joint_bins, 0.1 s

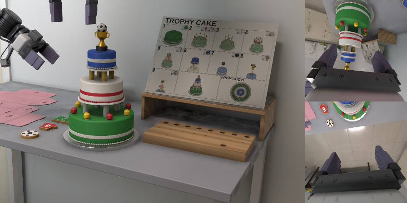R joints -50 -3 -76 113 -50 -97 -79, -106 114 382, 0 -1 -100, -64 -77 0, 94. L joints -2 53 -62 107 86 -48 -99, 124 178 231, -38 -67 -64, 87 -49 0, 94. Torso joints 703. Base. Camera -1219 235 465, 92 -29 -26, -29 -96 4

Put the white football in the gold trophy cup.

done
